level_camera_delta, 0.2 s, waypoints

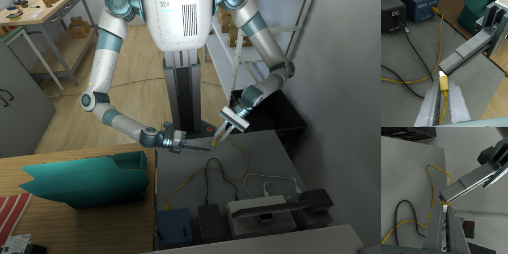R 46 675 480, 95 32 0, 31 -93 -21, 7. L 74 677 505, -60 71 -38, -77 -38 52, 15. Base. Camera 788, -4 74 67, 100 5 0

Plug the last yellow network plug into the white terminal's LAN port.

R501500500500500500521 L500500500500500500485 B500500500
